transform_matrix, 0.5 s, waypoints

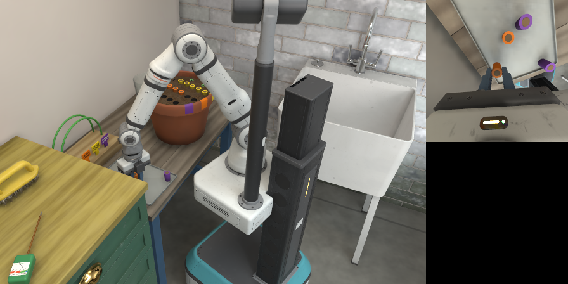R 313 341 72, 0 0 -100, -11 -99 0, 22. Base. Camera -576 920 1046, 52 -60 -61, -75 -67 1
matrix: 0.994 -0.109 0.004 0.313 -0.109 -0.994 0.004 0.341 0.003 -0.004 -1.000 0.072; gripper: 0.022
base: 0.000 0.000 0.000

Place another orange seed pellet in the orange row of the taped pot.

matrix: 0.994 -0.109 0.004 0.326 -0.109 -0.994 0.003 0.297 0.003 -0.004 -1.000 0.185; gripper: 0.013
